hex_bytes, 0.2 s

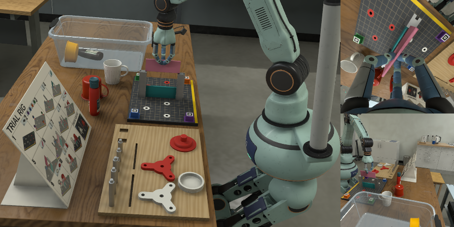R 26 675 1511, 2 100 7, 3 7 -100, 1, tips 0 -13 146, 5 4 146, -6 4 146. Base. Camera 862, 4 52 85, 100 -8 0

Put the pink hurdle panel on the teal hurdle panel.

7FC803840800800800F40800800800800800800800800800800800800
